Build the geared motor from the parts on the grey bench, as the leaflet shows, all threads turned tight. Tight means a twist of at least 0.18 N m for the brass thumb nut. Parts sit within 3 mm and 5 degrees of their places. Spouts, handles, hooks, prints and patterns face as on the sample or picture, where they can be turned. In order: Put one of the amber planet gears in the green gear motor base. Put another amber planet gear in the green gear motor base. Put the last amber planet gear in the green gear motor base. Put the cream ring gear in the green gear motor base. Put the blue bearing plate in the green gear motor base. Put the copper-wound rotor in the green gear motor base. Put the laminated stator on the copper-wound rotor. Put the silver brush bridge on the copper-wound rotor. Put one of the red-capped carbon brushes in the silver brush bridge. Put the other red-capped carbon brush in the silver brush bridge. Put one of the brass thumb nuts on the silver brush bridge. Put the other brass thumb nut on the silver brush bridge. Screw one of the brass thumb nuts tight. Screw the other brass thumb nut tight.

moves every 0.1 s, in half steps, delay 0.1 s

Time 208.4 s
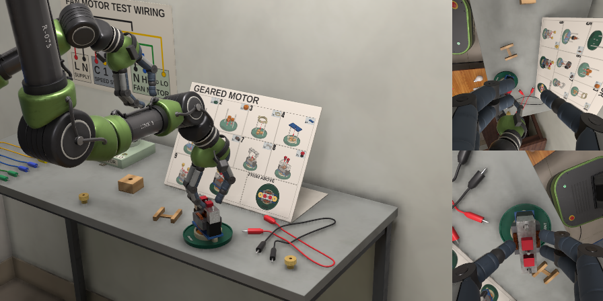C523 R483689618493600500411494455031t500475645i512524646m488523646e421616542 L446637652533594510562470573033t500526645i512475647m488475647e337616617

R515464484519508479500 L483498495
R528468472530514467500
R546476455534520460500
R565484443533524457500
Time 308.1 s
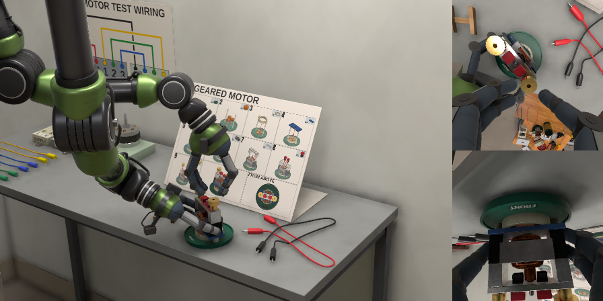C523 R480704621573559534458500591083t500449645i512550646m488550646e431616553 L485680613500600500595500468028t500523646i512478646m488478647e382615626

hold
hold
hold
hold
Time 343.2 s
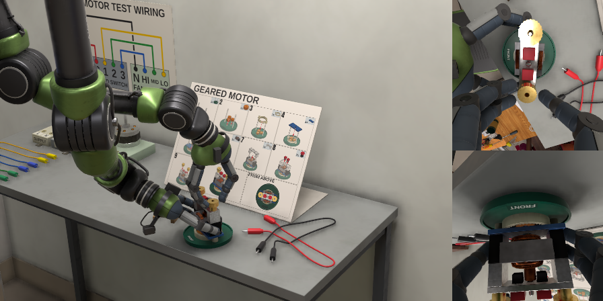C523 R479704621573559534458501591083t500449645i512549646m488550646e431616553 L485686614499600499589501546028t500523645i512478647m488478647e386614623

L500496503503346500500
L499496502503342500500
L496496502503340500500
L496496502504340501500
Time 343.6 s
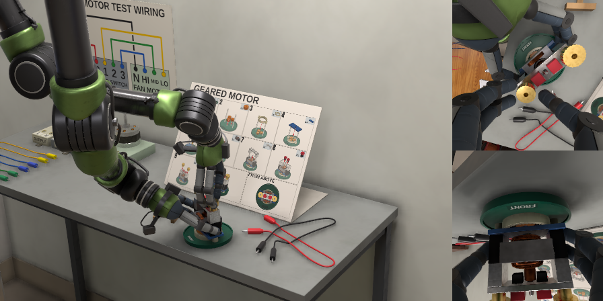C523 R479704621573559534458501591083t500449645i512549646m488550646e431616553 L485686615500600499528502596028t500523645i512478647m488478647e397610619

L494496501503340502500
L494496501503340502500
L493496500500340503500
L494494498500342503500
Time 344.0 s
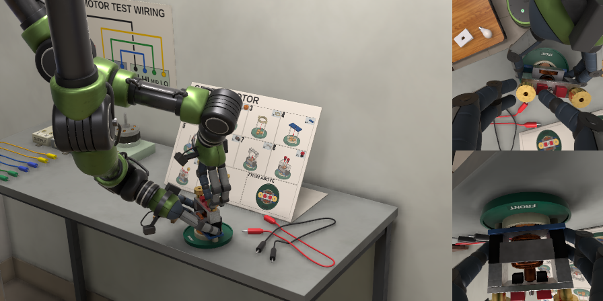C523 R479704621573559534458501591083t500449645i512549646m488550646e431616553 L485686614501600499446501584028t500523645i512478647m488478647e412603617

L494494498500342503500
L494496498499342504500
L497498498499342504500
L497498498499340504500
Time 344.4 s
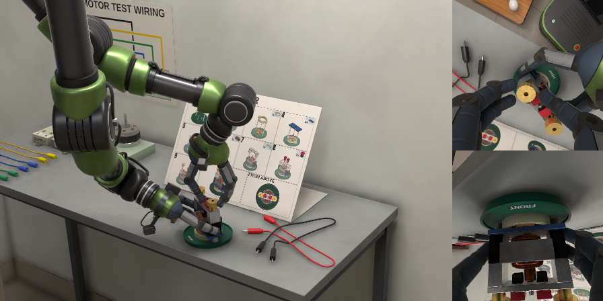C523 R479704621573559534458501591083t500449645i512549646m488550646e431616553 L484686614501600500401501516028t500523645i512478647m488478647e421597620

L498500499499354504500
L497502498499376502500
L498500499499410502500
L497500500499446502500
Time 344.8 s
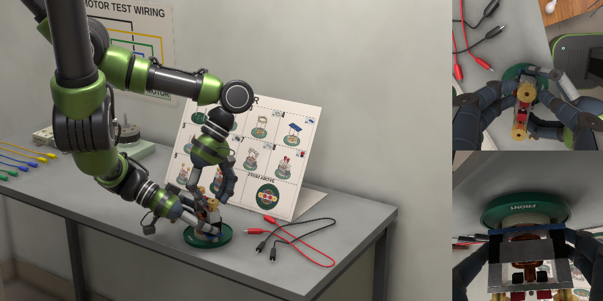C523 R479704621573559534458501591083t500449645i512549646m488550646e431616553 L485686614500600501417501445028t500523645i512478647m488478647e419598625

L498498499
hold
hold
hold
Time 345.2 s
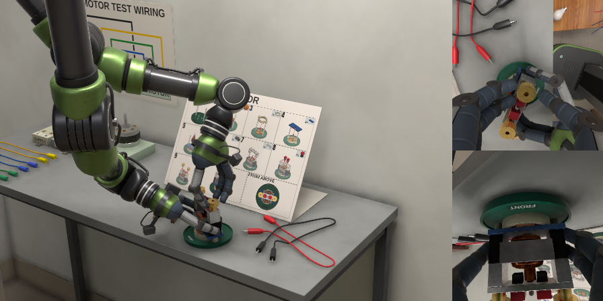C523 R479704621573559534458501591083t500449645i512549646m488550646e431616553 L484686614500600500427500432028t500523645i512478647m488478647e416600627

hold
Lt500496501i500506500m500505500
hold
L498500499t500495500i500506500m500505500
Lt500494500i500506500m500505500
Lt500498500i500501500m500506500
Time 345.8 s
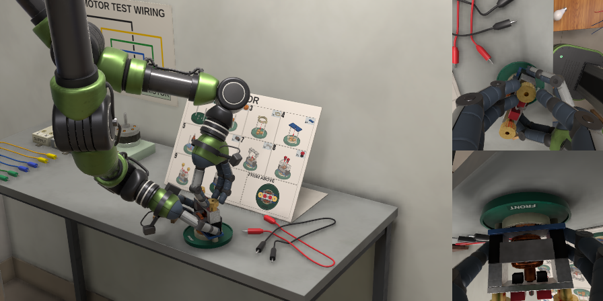C523 R479704621573559534458501591083t500449645i512549646m488550646e431616553 L484686614500600500427500431020t500519646i512482647m488482647e416600627

Lt500496499i500503499m500503499
Lt500492496i500506497m500505497
Lt500489496i500508497m500507497
Lt500492497i500507498m500506498
hold
L498498499500512500500
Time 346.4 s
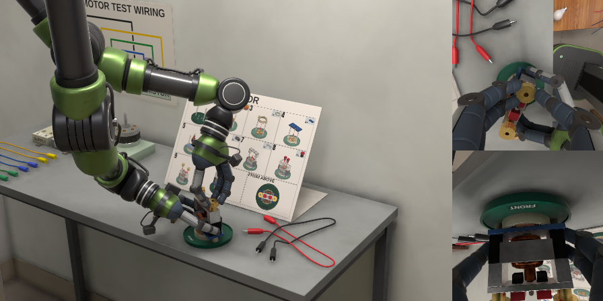C523 R479704621573559534458501591083t500449645i512549646m488550646e431616553 L484686613500600500427500432017t500517646i512484647m488483647e416600627

L496498499501534498500
L496498499501570498500
L494498501500606497500
L494498501500634500500
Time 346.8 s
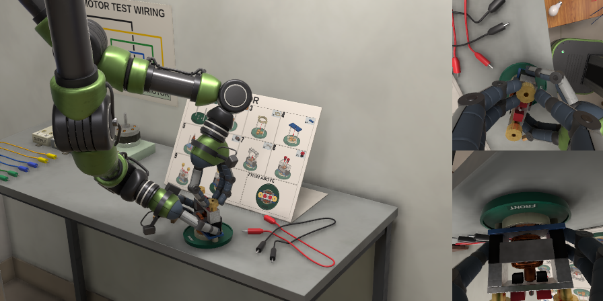C523 R479704621573559534458501591083t500449645i512549646m488550646e431616553 L484686614501600500415501448016t500517645i512484647m488484647e418599626

L496498502500648500500
L496498502502654501500
L496498502502658501500t500491497i500508497m500506498
L498498503502658501500m500507498
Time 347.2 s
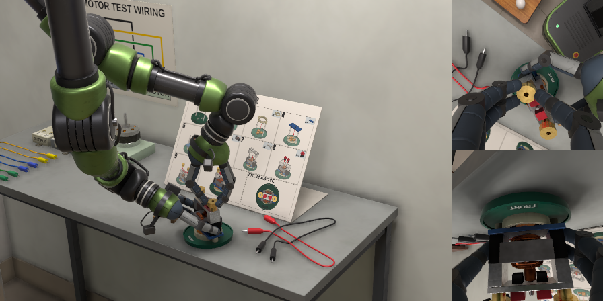C523 R479704621573559534458501591083t500449645i512549646m488550646e431616553 L484686614501600500402502522016t500517645i512484647m488484647e422596621

L498500503502660501500t500489496i500509496m500507497
L500498503503660500500
L500498503503660500500
L500498503503660500500
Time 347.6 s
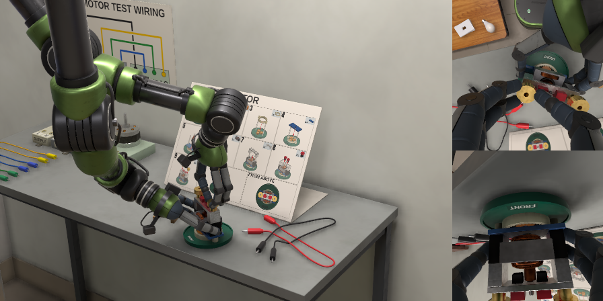C523 R479704621573559534458501591083t500449645i512549646m488550646e431616553 L485686614501600499452502588016t500517645i512484646m488484646e415601617

L500498500503660500500
L500498500502660497500
L500498500502658497500
L500498500501658496500
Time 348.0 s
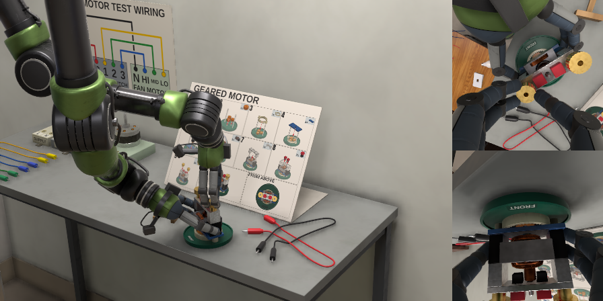C523 R479704621573559534458501591083t500449645i512549646m488550646e431616553 L485686614499600499534501594016t500517645i512484646m488484646e400609618

L500498497501656496500
L498498499501644496500
L498498499501622496500
L498498499501590496500
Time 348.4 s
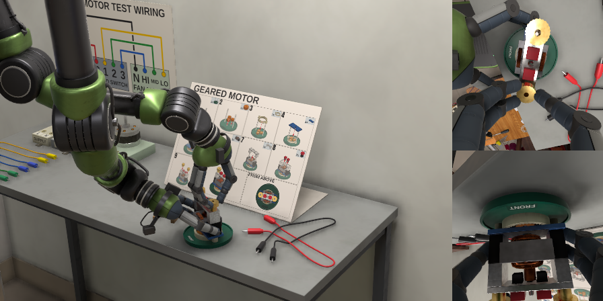C523 R479704621573559533458501591083t500449645i512549646m488550646e431616553 L485686614499600500591501541016t500517645i512484646m488484646e388613622

L498498499501556496500
L498498499500528497500
hold
hold
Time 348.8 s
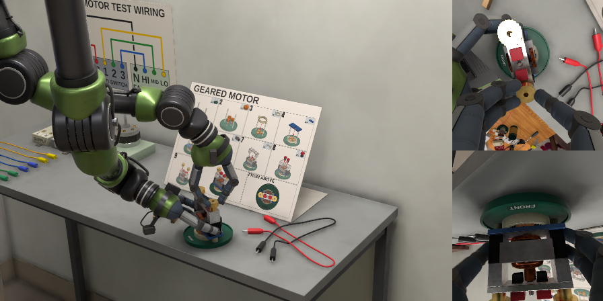C523 R479704621573559533458501591083t500449645i512549646m488550646e431616553 L485686614500600501599500511016t500517645i512483647m488484646e384614624

hold
hold
Lt500494498i500506498m500504499
Lt500499500i500501500m500501500
